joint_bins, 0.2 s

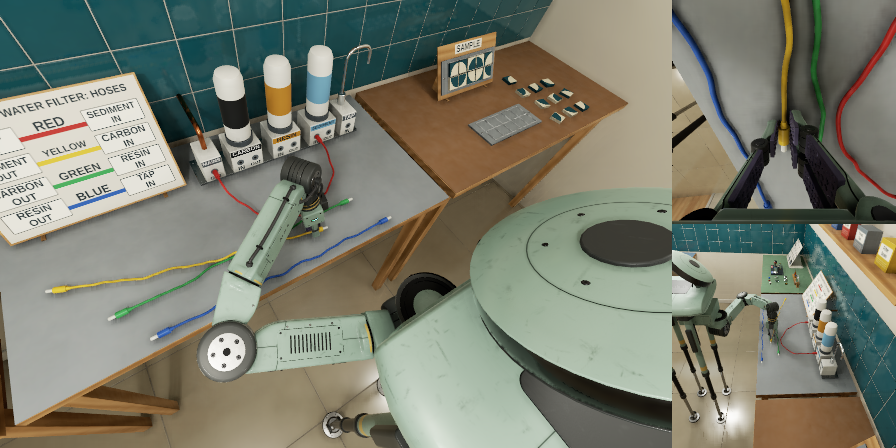R joints -74 93 71 126 -111 -96 43, 582 27 871, -2 -17 -98, 99 -16 1, 14. Torso joints 570. Base. Camera 195 289 1616, 42 -36 -83, -52 -84 11

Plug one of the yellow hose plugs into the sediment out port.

128 128 128 128 128 128 128 0 128 128 128 128
